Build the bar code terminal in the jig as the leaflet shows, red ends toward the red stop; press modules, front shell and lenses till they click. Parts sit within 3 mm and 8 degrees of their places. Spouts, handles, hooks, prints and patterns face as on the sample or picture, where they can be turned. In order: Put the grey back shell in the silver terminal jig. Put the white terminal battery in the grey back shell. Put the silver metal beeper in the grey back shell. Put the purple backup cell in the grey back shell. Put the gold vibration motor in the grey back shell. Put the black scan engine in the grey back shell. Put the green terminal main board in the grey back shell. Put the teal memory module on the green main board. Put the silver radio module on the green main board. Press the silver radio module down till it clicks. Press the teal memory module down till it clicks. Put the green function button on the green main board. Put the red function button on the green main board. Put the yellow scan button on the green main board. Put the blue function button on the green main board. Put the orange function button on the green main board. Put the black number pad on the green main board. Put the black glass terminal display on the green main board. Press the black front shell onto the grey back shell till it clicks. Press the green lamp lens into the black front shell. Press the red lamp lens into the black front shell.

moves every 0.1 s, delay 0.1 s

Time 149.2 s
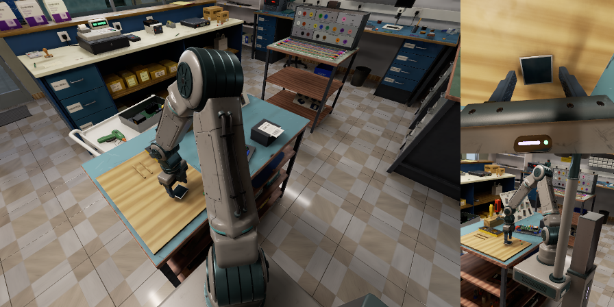C545 R446667367501600500547500588070e489539335

R501507500
R500505499
hold
hold
hold
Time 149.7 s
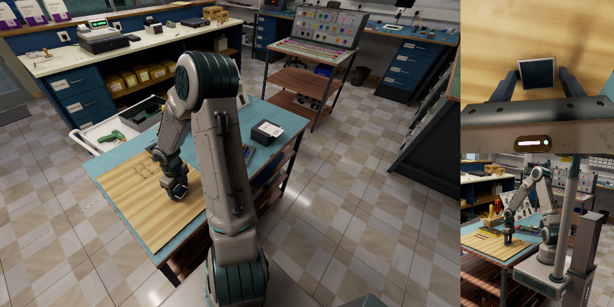C545 R447671367501600500547500588070e487541337

R500500500500500500481
hold
hold
R500500500
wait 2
R500497500
R500492500
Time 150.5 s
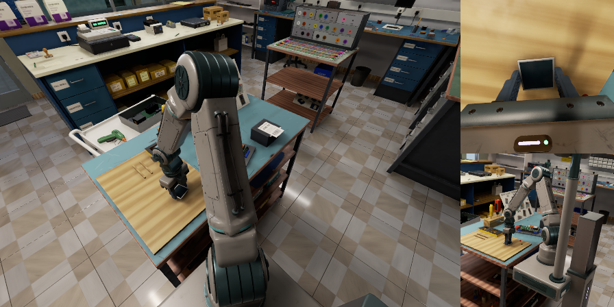C545 R447671367501600500547500588054e487541337

R502484503
R505477507
R511474517
R518477530500499500500
R524483541
